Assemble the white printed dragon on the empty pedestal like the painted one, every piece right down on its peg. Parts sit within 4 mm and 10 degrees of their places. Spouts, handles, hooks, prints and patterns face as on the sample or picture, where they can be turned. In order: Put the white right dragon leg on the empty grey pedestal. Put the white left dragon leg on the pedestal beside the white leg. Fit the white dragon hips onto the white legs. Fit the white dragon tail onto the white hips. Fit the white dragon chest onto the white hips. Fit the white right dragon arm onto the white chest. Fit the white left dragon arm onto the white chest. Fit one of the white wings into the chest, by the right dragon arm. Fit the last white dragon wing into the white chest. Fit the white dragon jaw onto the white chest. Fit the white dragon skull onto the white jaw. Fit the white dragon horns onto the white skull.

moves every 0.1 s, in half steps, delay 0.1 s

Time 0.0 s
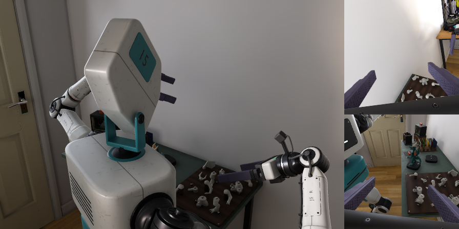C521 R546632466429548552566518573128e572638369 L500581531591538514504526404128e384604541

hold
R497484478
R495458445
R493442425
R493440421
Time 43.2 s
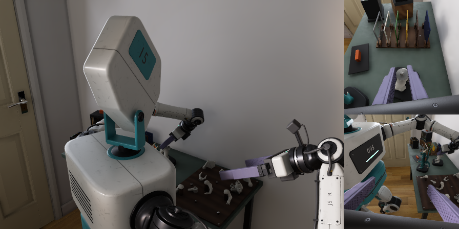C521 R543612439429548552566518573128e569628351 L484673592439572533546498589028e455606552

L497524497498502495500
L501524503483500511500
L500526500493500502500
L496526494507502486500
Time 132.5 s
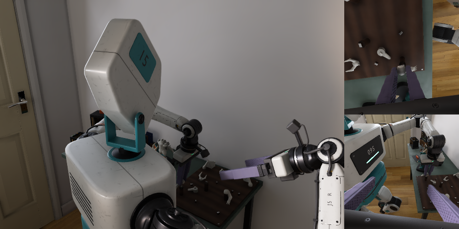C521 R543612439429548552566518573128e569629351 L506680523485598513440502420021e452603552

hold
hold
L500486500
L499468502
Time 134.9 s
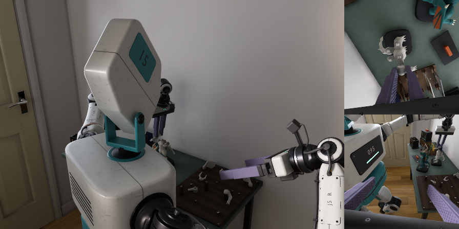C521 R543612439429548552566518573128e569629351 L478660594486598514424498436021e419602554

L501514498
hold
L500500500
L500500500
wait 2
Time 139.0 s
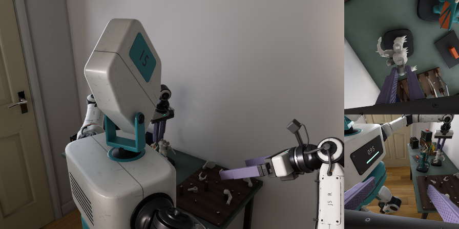C521 R543612439429548552566518573128e569629351 L478667594488598514423500437021e417603555

L500500500500500500500
hold
hold
hold
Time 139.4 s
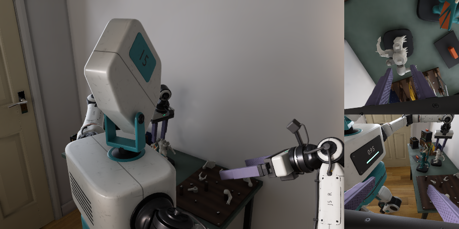C521 R543612439429548552566518573128e569629351 L478667594488598514423499436044e418603555

L500492500
L500480500
L509464493498500499500
L520452480495496496500
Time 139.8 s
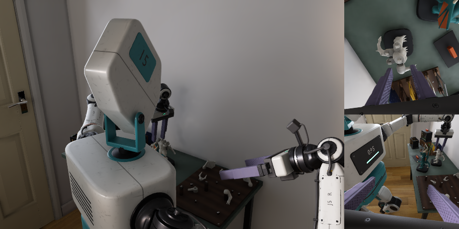C521 R543612439429548552566518573128e569629351 L478664594488598514423499436044e418603555

L538454459491492490500
L559466438484490486500
L572482426480488484500e526484499
L575494423481486482500
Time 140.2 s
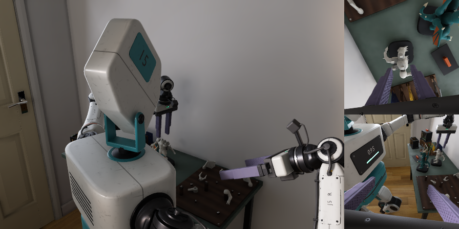C521 R543612439429548552566518573128e569629351 L486655586494600506426500433044e421600554

L576498421482484481500
L576500421482486479500
L576502421482486479500
L576500421482486479500
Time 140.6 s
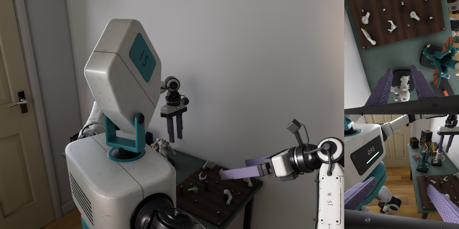C521 R543612439429548552566518573128e570629351 L503654568508599492434500425044e426599555

L576500421484486479500
L575500423485486477500e508502501
L575504423485486477500e508502501
L575506423485486477500
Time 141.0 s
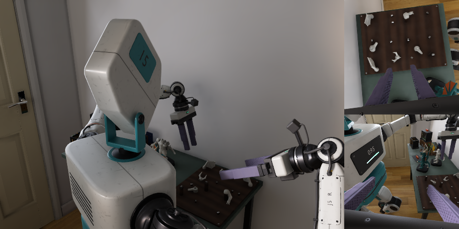C521 R543612439429548552566518573128e570629351 L519654550525595482443500418044e429600555

L572512424487488476500
L572518426487488476500
L572524426487486476500
L571530428489486477500e525514501
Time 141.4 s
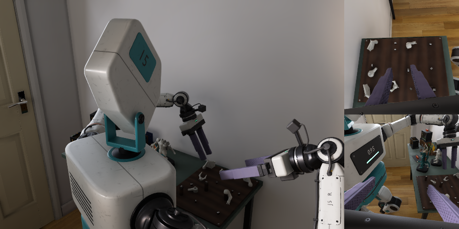C521 R543612439429548552566518573128e569629351 L535657533542587476451499413044e432603555

L567540433491488478500e528510500
L561550439492490480500
L548558451494492483500
L531562469496494488500
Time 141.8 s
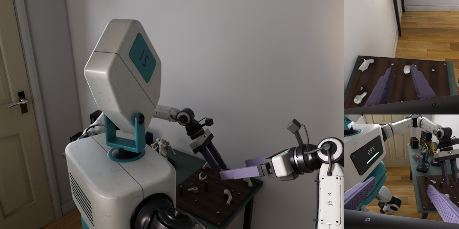C521 R543612439429548552566518573128e570629351 L550665517557578474460499408044e439606555

L516554485498496493500
L506538496
L500522500
L499510502
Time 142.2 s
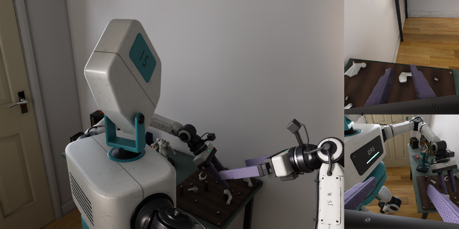C521 R543612439429548552566518573128e570629351 L554677512563574474463499407044e443611555

hold
hold
hold
L501510503501502498500
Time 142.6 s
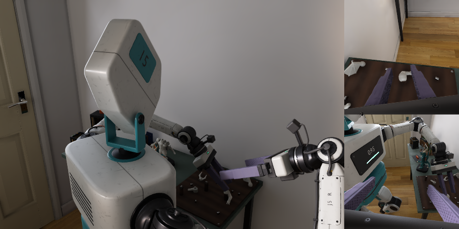C521 R543612439429548552566518573128e570629351 L554678513563574475463500407044e443611555

L501520503
L499526502
L500526500
L500522500
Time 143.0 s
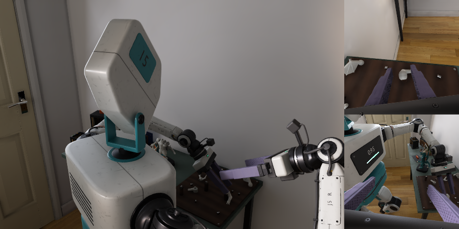C521 R543612439429548552566518573128e570629351 L554682513563573474462500407044e443613555

L500516500
L501508498
hold
hold
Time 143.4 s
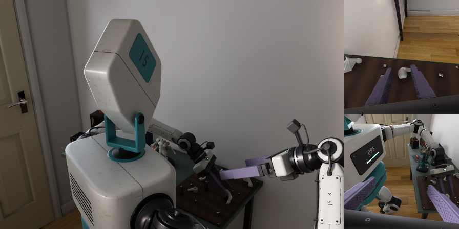C521 R543612439429548552566518573128e570629351 L555685513563573474462500407044e444615555

L500500500
L500500500500500500460
L500500500500500500460
L500500500500500500460
hold
L500500500500500500473
L499500502
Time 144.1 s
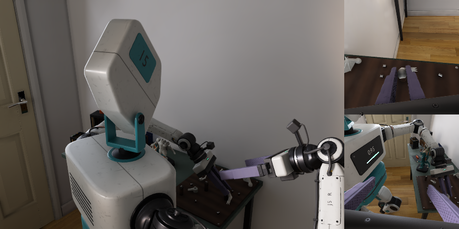C521 R543612439429548552566518573128e570629351 L555685513563573474462500407021e444615555

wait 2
L499498502
L504488501501500498500
L506476500499500496500
L511464498499500491500
L516452497500500489500
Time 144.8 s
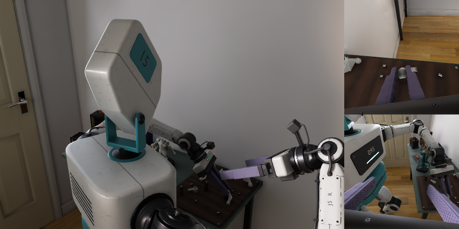C521 R543612439429548552566518573128e570629351 L555685513563573474462500408021e444615555

L518446498e496484501
L518440496499500485500e491484501
Le487484502
L520440497
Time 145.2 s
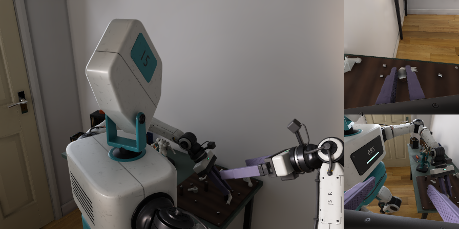C521 R544612440429548552566518573128e570629352 L555685513562574475462500407021e445614555

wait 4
L520440497
hold
hold
L520438497
L520436497
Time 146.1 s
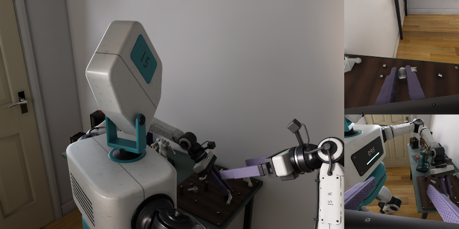C521 R544612440429548552566518573128e570630352 L555685513562574474462500407021e445613555

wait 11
L520436497
L520434497
hold
L520434497
hold
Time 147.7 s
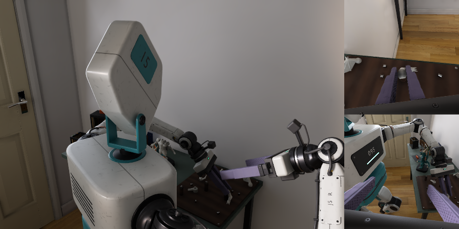C521 R544612440429548552566518573128e570630352 L555685513562574474462500407021e445613555

hold
hold
hold
hold
L520436497
hold
hold
hold
hold
hold
hold
L520436497
hold
hold
hold
hold
hold
hold
L520436497
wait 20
L520436497
hold
hold
